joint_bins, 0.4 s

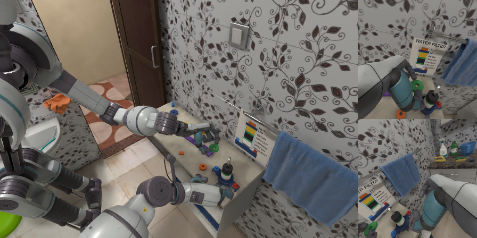R joints 25 68 -27 126 10 -49 127, 658 -332 968, 55 53 -64, 69 -72 1, 29, tips 24 24 134, 24 92 136, 8 54 93. L joints 48 9 -49 104 -11 -75 104, 739 -141 923, 42 -56 -71, -81 -59 -1, 22, tips 24 -29 134, 25 -86 136, 9 -56 78. Torso joints 509. Base. Camera 454 -675 1616, 18 73 -66, 96 -26 -3

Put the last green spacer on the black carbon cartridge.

128 128 128 128 128 128 128 61 128 128 128 128 128 128 128 128 128 154 120 124 99 175 159 93 15 128 128 128 128 128 128 128 128 128 128 128 128 128
